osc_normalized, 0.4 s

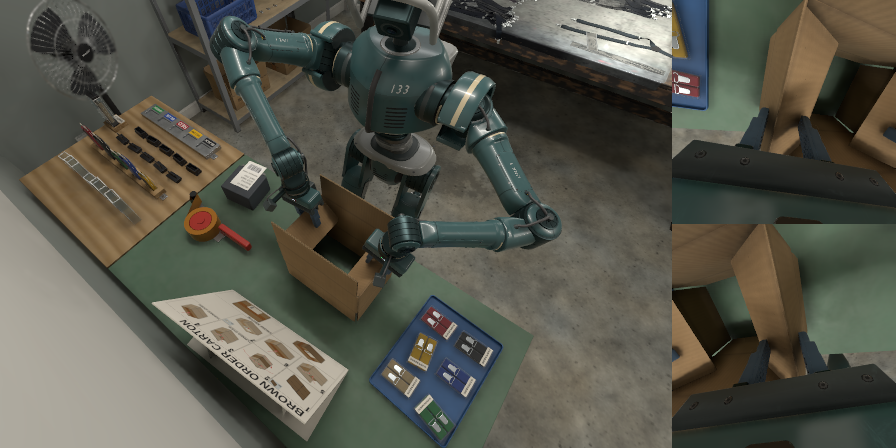R 429 -6 1043, 0 21 -98, -2 -98 -21, 41. L 437 224 1045, 0 -21 -98, -2 -98 21, 42. Base. Camera 774 370 1830, -41 -33 -85, -60 80 -3

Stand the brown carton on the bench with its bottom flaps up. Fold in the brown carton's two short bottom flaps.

[-0.005, -0.077, -0.028, -0.225, 0.000, 0.003, 0.58, 0.002, 0.082, -0.021, 0.227, -0.010, -0.001, 0.55, 0.000, 0.000, 0.000]
